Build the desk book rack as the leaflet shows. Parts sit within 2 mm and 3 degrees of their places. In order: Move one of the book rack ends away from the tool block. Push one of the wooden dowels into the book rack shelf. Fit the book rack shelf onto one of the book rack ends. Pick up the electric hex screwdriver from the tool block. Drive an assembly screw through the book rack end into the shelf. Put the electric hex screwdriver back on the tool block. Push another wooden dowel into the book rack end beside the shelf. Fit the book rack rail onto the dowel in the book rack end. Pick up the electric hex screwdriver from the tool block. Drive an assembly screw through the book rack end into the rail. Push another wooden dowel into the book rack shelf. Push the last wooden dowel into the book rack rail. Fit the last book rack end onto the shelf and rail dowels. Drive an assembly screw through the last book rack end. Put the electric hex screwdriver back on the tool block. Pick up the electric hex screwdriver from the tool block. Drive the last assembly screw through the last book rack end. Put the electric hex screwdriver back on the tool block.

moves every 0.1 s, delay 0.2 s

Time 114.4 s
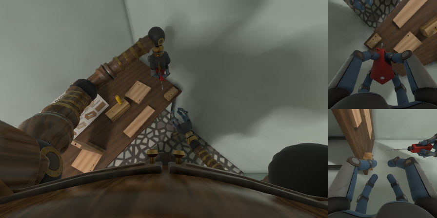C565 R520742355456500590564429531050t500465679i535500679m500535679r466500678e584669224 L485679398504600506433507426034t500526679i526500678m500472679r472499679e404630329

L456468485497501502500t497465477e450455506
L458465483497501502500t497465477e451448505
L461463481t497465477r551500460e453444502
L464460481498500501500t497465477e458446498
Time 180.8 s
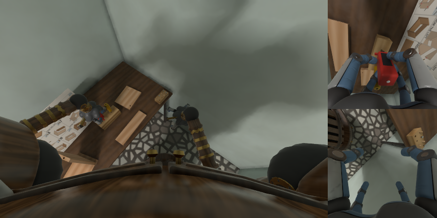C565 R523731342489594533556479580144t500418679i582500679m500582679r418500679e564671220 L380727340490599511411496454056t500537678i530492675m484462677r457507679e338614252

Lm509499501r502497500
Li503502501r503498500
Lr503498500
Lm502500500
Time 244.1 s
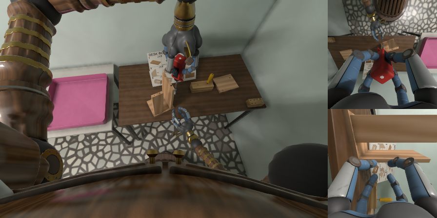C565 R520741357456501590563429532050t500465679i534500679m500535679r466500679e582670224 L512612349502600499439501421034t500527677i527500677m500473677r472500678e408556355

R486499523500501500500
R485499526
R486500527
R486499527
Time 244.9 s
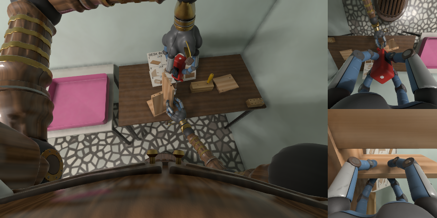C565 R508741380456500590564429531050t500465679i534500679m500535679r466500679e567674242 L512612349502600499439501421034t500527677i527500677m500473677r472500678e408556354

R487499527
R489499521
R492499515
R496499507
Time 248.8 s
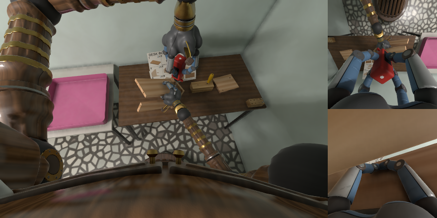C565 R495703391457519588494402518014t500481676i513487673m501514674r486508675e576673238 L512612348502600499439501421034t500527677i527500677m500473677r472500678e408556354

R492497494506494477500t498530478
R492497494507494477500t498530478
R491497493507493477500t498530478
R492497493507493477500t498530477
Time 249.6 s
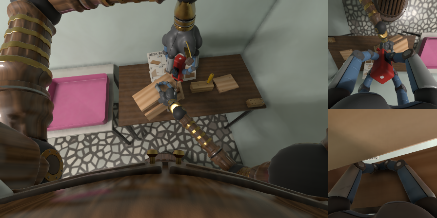C565 R488702387458528586429430488014t500481676i513487673m500515674r486508675e582671244 L512612348502600499439501421034t500527677i527500677m500473677r472500678e408556354

R492498493511493477500t498531477m506467474
R493498494512494477500t498531477
R493498494513494478500t498531477
R492498493513494478500t498531477
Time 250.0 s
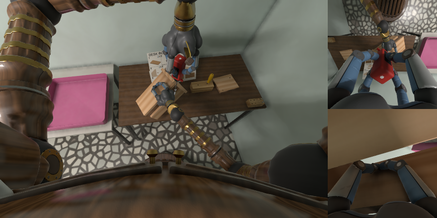C565 R485703386458526587413462469015t500481676i513488674m499515675r486508675e583671246 L512612348502600499439501421034t500527677i527500677m500473677r472500678e408556354

R493499493513494478500t498531477
R492499493514494478500t498531476
R493499494515495478500t498531476m508465473
R493499494516496478500t498531477
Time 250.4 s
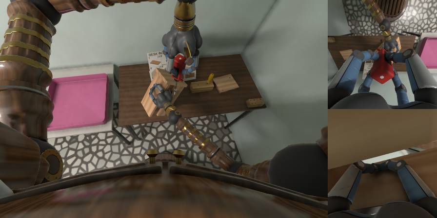C565 R481703384457521588410498456015t500481676i514489674m499516675r485508675e582671246 L512612348502600499439501421034t500527677i527500677m500473677r472500678e408556354

R493499494516497478500t498530477m510464472
R493500495517497478500t498530477m511463470
R492500494517497479500t498530477r537472468
R493501495517498479500t498529478m513462469
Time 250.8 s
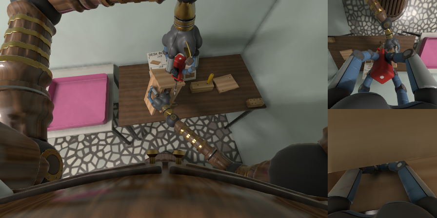C565 R478702382457512589418537456015t500482675i513492674m496517676r484508675e579672245 L512612348502600499439501421034t500527677i527500677m500473677r472500678e408556354

R494502496516499480500t498529477m514461468r538472467
R496507496511500486500t498528478i469526473m515460468
R498511497505500492500t498528478i469526473m516460467
R500507499502500495500t498528479
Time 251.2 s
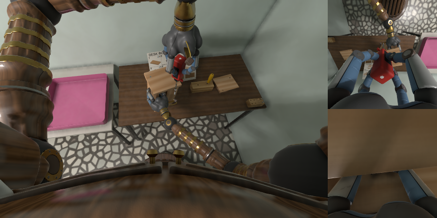C565 R475704381456501590434567467016t500484674i513494674m494519677r483508676e577672248 L512612348502600499439501421034t500527677i527500677m500473677r472500678e408556354

R500500499500500497500t497528479m517459467
R500498499t497527479m518459466
Rt497527479
Rt497527479m519459466
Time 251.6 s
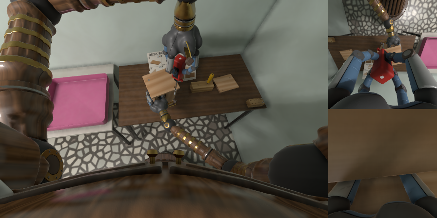C565 R475707380456500590436571469016t500484674i512495674m494519677r483509676e577672248 L512612348502600499439501421034t500527677i527500677m500473677r472500678e408556354

Rt497527479m519458465
Rt497527479m520458465 Lt501470481r548499462
Rt497527479
Rt496527480
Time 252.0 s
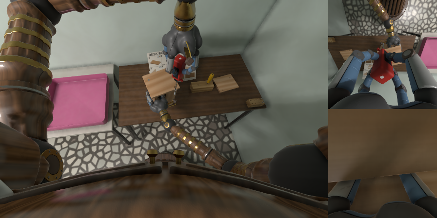C565 R475707380456500590436570469016t500484674i512495674m494519677r483509676e577672248 L512612348502600499439501421034t500527677i527500677m500473677r472500678e408556354

Rt496527479m521458464 Lt501470481m499546466
R501499499t496527480 Lt501470481
R501504499497499497500t496527480m522458464 Lt501470481
R501511500495498497500t496527480 Lt501470481
R502515500493498497500t496527480m522458463 Lt501470481
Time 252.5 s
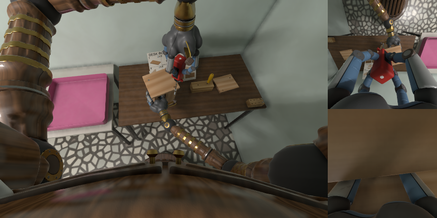C565 R475708380456502590437570467016t500484674i513495674m494519677r483509676e577672248 L512612348502600499439501421034t500527677i527500677m500473677r472500678e408556354

R502517500492497496500t496527480 Lt501470481
R501515500494498496500t495527480m523457463 Lt501470481
R501513499496499497500t495527480 Lt501470481
R500511499t495527480i468525473m524457462 Lt501470481
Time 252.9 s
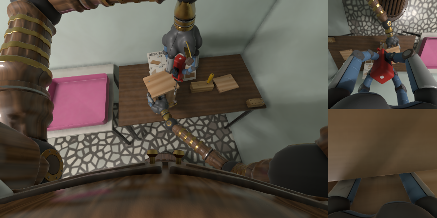C565 R475716381453512587440568458016t500484674i513495674m494519677r483509676e576673247 L512612348502600499439501421034t500527677i527500677m500473677r472500678e408556354

R500508499t495526480 Lt501470481
R500504499t495526480 Lt501470481
Rt495526480 Lt501470481
Rt495527480 Lt501470481
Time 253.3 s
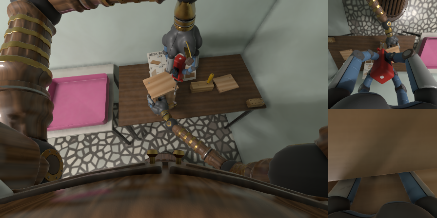C565 R475720381452513587440567457016t500484674i513495674m494519677r483509676e575673248 L512612348502600499439501421034t500527677i527500677m500473677r472500678e408556354

Rt495526480m524457461 Lt501470481
Rt494526480 Lt501470481
Rt494526480 Lt501470481
Rt494526480 Lt501471481
Rt494526480i469526473 Lt501471481
Rt494526480 Lt501470482i456499468
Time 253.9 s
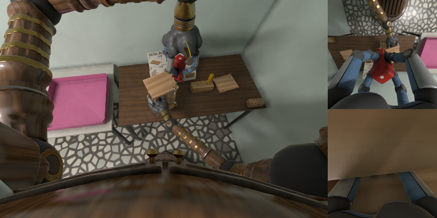C565 R475720381452513587440568457016t500484674i512495674m494519677r483509676e575673248 L512612349502600499439501421034t500527677i527500677m500473677r472500678e408556354

Rt494526480 Lt501470482
R500497498t494526480 Lt501470481
Rt494526480r539472466 Lt501470481
Rt494526480 Lt501470481
Rt494526480 Lt501470481
Rt494526480 Lt501470481
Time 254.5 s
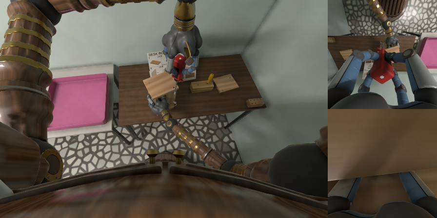C565 R475720381453514587440568457016t500484674i513495674m494519677r483509676e575673248 L512612348502600499439501421034t500527677i527500677m500473677r472500678e408556354

R500500499501500500500t497518488i475514482m514464473r532482477 Lt501470481
R500502500t499504498i495504497m504492496r507496497 Lt501470481
R501502500502500499500t500499500i501500500m500501500r499500500 Lt501470481
R501502499503501499500i502501500m500501500r499500500 Lt501470481
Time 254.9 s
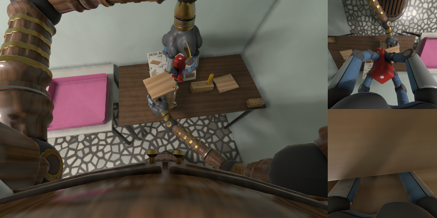C565 R475720381452512587439567458017t500483675i513494674m494519677r482509676e575673249 L512612348502600499439501421034t500527677i527500677m500473677r472500678e408556354

R500502498503501499500t500499499i502501500m501501499r499499499 Lt501470481
R499501498503501500500t500498499i502501500m501501499r499499499 Lt501470481
R500501498503501501500t500492500i512503501m503508500r492497500 Lt501470481
R500500497504501501500t500482503i523505503m505517501r483495502e493501500 Lt501470481
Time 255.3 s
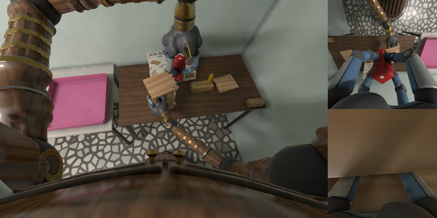C565 R475721381454507588438569462024t500479675i516494674m493523677r479509676e575673251 L512612349502600499439501421034t500527677i527500677m500473677r472500678e408556354

R500500497504501500500t500481504i521505504m505515502r484493503 Lt501470481
R500500498504501500500t500491503i512503503m504508502r490495502 Lt501470481
R499500498504501501500m502502501r497497501e491501500 Lt501470481
R499499498r499498500 Lt501470481
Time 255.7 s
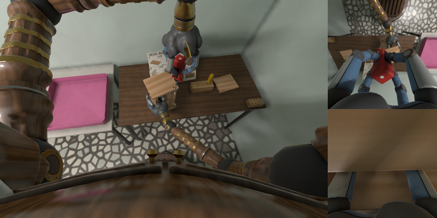C565 R475721381455502589438571467057t500461679i537500678m499537679r463502678e573673251 L512612349502600499439501421034t500527677i527500677m500473677r472500678e408556354

Lt501470481
Lt501470481
Lt501470481
Lt501470481
Lt501470481
Lt501470481
Lt501470481
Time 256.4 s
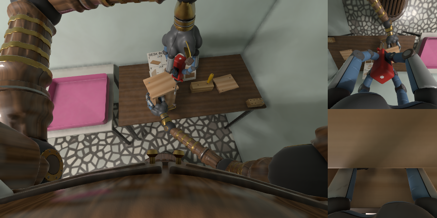C565 R475721381455500589437571468056t500462679i537500678m499538679r462500678e571673251 L512612349502600499439501421034t500527677i527500677m500473677r472500678e408556354

R503499494 L500500503t501470482
R506499487 L500503509t502470482
R510499480 L501507519t502470481
R512499475 L502511529t502470481
R513499474 L502514536t502470481e501509500
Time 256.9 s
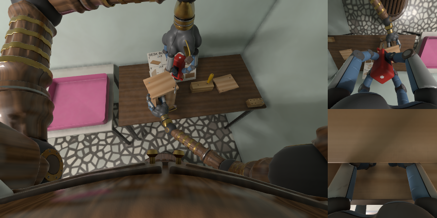C565 R478721374455501590437571468056t500462679i537500678m500538679r462500678e576672249 L512615356502600499439501421034t500528677i527500677m500473677r472500678e408558355

R512499474 L501516540t502470481e502509500
R513499473 L501517538t502470481e504508502
R513498473 L501518534t502470481e504510501
R513499473 L501519522t502470481e504510501
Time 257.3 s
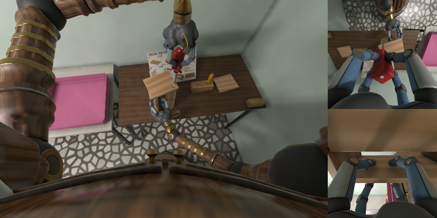C565 R483721364455501590437571468056t500462679i537500678m500538679r462500678e587670245 L512622371502600499439500421034t500528677i527500677m500473677r472500678e409562355

R512499473t500499500i502500500m500501500r499500500 L500520508t502470481
R517502480t500493500i507500500m500507500r493500500 L500518500t502470482
R523506490501499500500t500488500i512500500m500512500r488500500 L500514498t502470482
R530512504t500484500i516500500m500516500r484500500 L499509498t502470481
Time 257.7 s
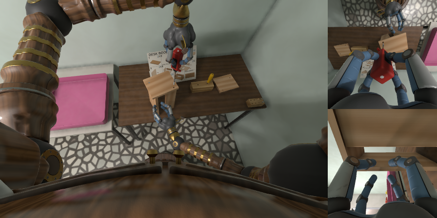C565 R490721353456501590437571468060t500460679i540500678m500539679r460500678e596667241 L513631377502600499439500421034t500528677i527500677m500473677r472500678e410567355

R536518516500499500500t500483500i518500500m500518500r482500500 L499503499t502470481
R538519521500498500500t500483500i518500500m501518500r482500500 Lt502470481
R536517521t500483500i518500500m501518500r482500500 Lt502470482
R529514516500499500500t500483500i518500500m500518500r482500500e502498508 Lt502470482
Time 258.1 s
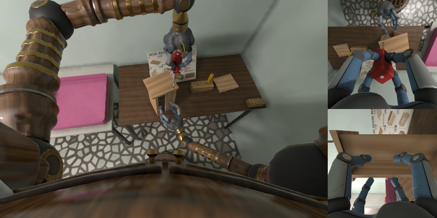C565 R505728359453500588438571467102t500438679i560500679m500560679r440500679e603664247 L513634378502600499439501421034t500528677i527500677m500473677r472500678e410569355

R519509509t500485500i516500500m500516500r484500500e498500502 Lt502470481
R509504504e498500502 Lt502470481
R502501501 Lt502470481
R499500499 Lt502470482
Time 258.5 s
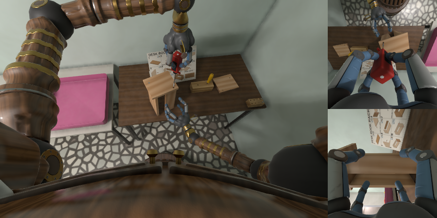C565 R514733364452500588438571466141t500419679i580500679m500580679r420500679e604663249 L512634377502600499439501421034t500528677i527500677m500473677r472500678e409569355

Lt502470482
Lt502470481
Lt502470481
Lt502470481
Lt502470482
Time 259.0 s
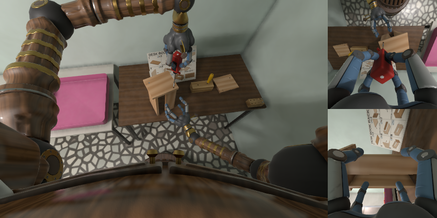C565 R514733364453500588438571466143t500418679i581500679m500581679r419500679e604664249 L513634377502600499439501421034t500528677i527500677m500473677r472500678e410569355

Lt502470482
Lt502470481
Lt502470481
R495499503500501500500 Lt502470481
R490498509501503500500 Lt502470482
R488498513501504500500 Lt502470482r547500463
R489499514500503499500 Lt502470482
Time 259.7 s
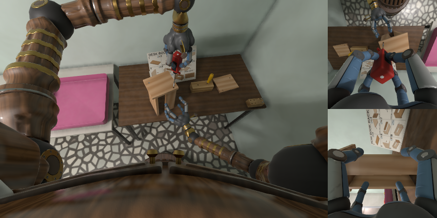C565 R512733366454500589437571468143t500418679i581500679m500581679r419500679e601665249 L512634377502600499439501421034t500528677i527500677m500473677r472500678e409569355

R491499513 Lt502470481
R493499511 Lt502470481
R496500506 Lt502470481
Lt502470481
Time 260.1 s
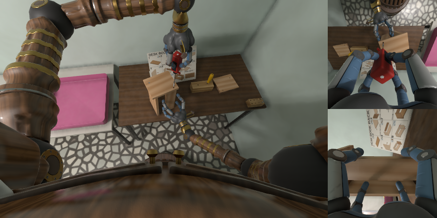C565 R509733373456500590437571470143t500418679i581500679m500581679r419500679e595667251 L513634377502600499439501421034t500528677i527500677m500473677r472500678e410569355

Lt502470481
R500498499t500506500i496500500m500497500r504500500 Lt502470481
Rt500511500i490500500m500491500r510500500 Lt502470481
Rt500512500i488500500m500489500r512500500 Lt502470481
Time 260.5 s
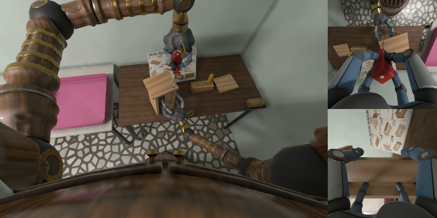C565 R508733373457500590437571469138t500422679i579500679m500580679r421500679e595667251 L513634377502600499439501421034t500528677i527500677m500473677r472500678e410569355

Ri488500500m500489500r512500500 Lt502470481
Rt500507500i488500500m500488500r512500500 Lt502470481
Rt500498500i488500500m500488500r512500500 Lt502470481
Rt500508498i487501498m500488498r512499498 Lt502470481
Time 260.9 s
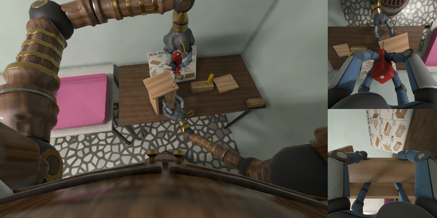C565 R508733373457500590437571469118t500431679i568499679m500568679r433500679e595667251 L513634377502600499439501421034t500528677i527500677m500473677r472500678e410569355

Rt500524495i468502492m501469492r531498492 Lt502470481
Rt500538489i450503481m502452482r548498482 Lt502470481
Rt500538489i450505481m506452482r550495481 Lt502470481
R499500498500500500500i459512484m512455483r546489482 Lt502470481
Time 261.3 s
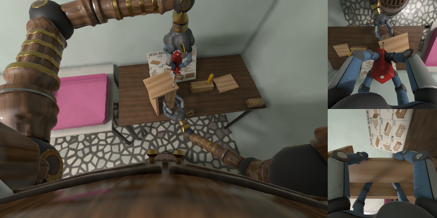C565 R508733374457500590436571470105t500435678i557492677m493560677r440507677e595667251 L513634377502600499439501421034t500528677i527500677m500473677r472500678e410569355

Ri466519487r545484482 Lt502470481
Ri467521487m515456483r545481482 Lt502470481
Ri467523487m516456483r545479482 Lt502470481
Ri466525487m517456483r545478482 Lt502470481
Ri466526486r545476481 L499499498t502470481
Ri466528486m518456483r545475481 L498504497500500499500t502470481
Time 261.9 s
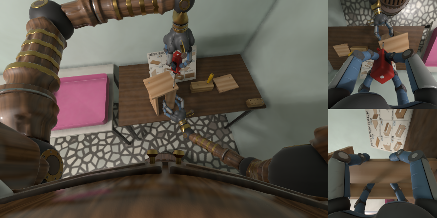C565 R508733374457500590436570469101t500438678i551488675m491559677r441509677e595667251 L513634377502600499439501421034t500528677i527500677m500473677r472500678e410569355

Rt500532490i466529486m519456483r545473481 L498507497499500499500t502470481
Ri466531485m520456483r545471480 L498508498t502470481
Ri466532485r545470480 L499507499t502470481
Ri466534484m521456482r545468479 L499507499t502470481
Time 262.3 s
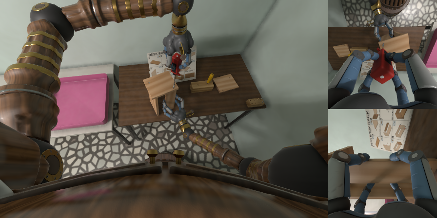C565 R508733374457500590436570470101t500438678i552489676m491559677r441509677e595667251 L512637377503600498439500421034t500528677i527500677m500473677r472500678e409571354

Rt499532490i466536484m522456482 L499507499t502470481
L499506499t502470481
Rt499532490i465536484m523456482 L499505499t502470481
L499505498t502470481e500501500
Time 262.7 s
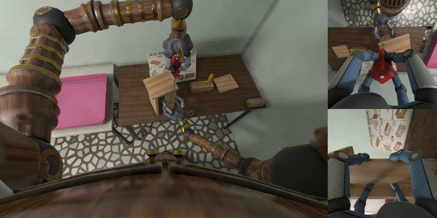C565 R508733374457500590436570469101t500438678i552488676m492559677r441509677e595667251 L512641377503600498439500421034t500528677i527500677m500473677r472500678e409574354

Rt499532490m524456482 L499503498t502470481
Rt499532489m525456481 L498502499t502470481
L499502499t502470481
Rt499532489i465536483m526456481 Lt502470481
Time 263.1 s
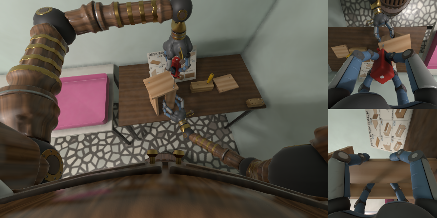C565 R508733374457500590436570469102t500438678i552488676m492559677r441509677e595667251 L512642377503600499439501421034t500528677i527500677m500473677r472500678e409573354

Rt499532490m527456481 Lt502470481
Lt502470481
Lt502470481m500546465r547498463
Rt499532490m529456480 Lt502470481i456500468
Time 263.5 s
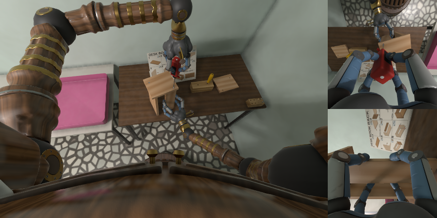C565 R508733374457500590435570470101t500438678i552488676m492559677r441509677e594667251 L512642377503600498439500421034t500528677i526499677m499473677r472501678e409574354

Lt502470481
Lt502470481
Rt499532490m531456480 Lt502470481
Rt499532490 Lt502470481i456501468
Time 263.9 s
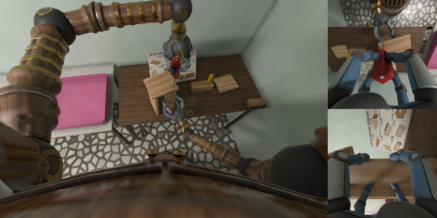C565 R508733374457500590435570470101t500438678i552488676m492559677r441509677e594667251 L512643377503600498439500420034t500528677i526499677m499473677r472501678e409574354

Rt499532490 Lt502470481
Rt499532490 Lt502470481
Rt499532490 Lt502470481
Rt498532490 Lt502470481r547497463
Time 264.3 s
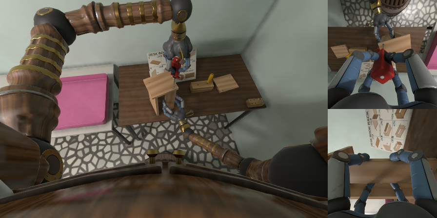C565 R508733374457500590435570470101t500438678i552488676m492559677r441509677e594667251 L512643377503600498439500420034t500528677i526499677m499473677r472501678e409574354

Rt498532490 Lt502470481m501546465
Rt498532490 Lt502470481
Rt498532490i465536484m532456480 Lt502470481
Rt498532490r545467479 Lt502470481
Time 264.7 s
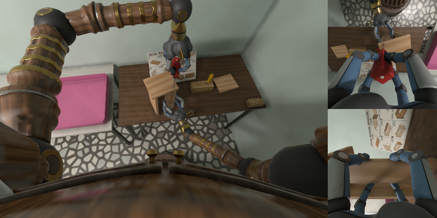C565 R508733374457500590435570470101t500438678i552488676m492559677r441509677e594667251 L512643377503600498440500420034t500528677i526499677m499473677r472501678e409574354

Rt498532490 Lt502470481
Rt498532490 Lt502470481
Rt498532490 Lt502470481i456502468
Rt498532490 Lt502470481
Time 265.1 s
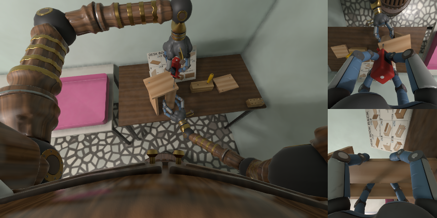C565 R508733374457500590435570470101t500438678i552488676m492559677r441509677e594667251 L512643377503600498440500420034t500528677i526499677m499473677r472501678e409574354

Rt498532490 Lt502470481
Rt498532490 Lt502470481r547496463
Rt498532490 Lt502470481m501546465
Rt498532490 L499499499t502470481
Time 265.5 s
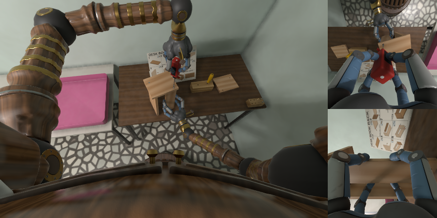C565 R508733374457500590435570470101t500438678i552488676m492559677r441509677e594667251 L512643377503600498440500420034t500528677i526499677m499473677r472501678e409574354

Rt498532490 L499502499t502470481
Rt498532490 L499505499t502470481
Rt498532490 L499506498t502470481
Rt498532490 L499507498t502471481
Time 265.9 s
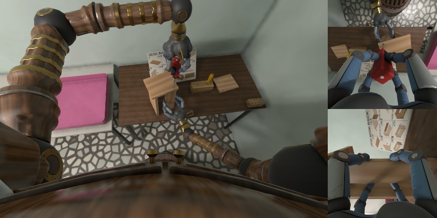C565 R508733374457500590435570470101t500438678i552488676m492559677r441509677e594668251 L512643377503600499440501420034t500527677i526499677m500473677r472500678e409574355

Rt498532490 L499508499t501471481m501546465
Rt498532490 Lt501471482
Rt498532490r546467479 L500509499t500469480i456501466m500545466r546500466
Rt498532490
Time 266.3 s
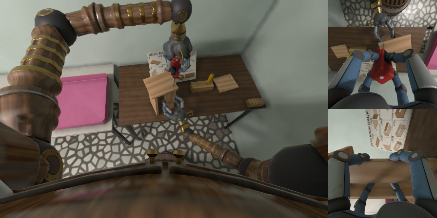C565 R508733374458500591435570470101t500438678i552488676m492559677r441509677e594668252 L512643378503600499440501420034t500527677i526499677m500473677r472500678e409574355

Rt498532490
Rt498532490
Rt498532490
Rt498532490
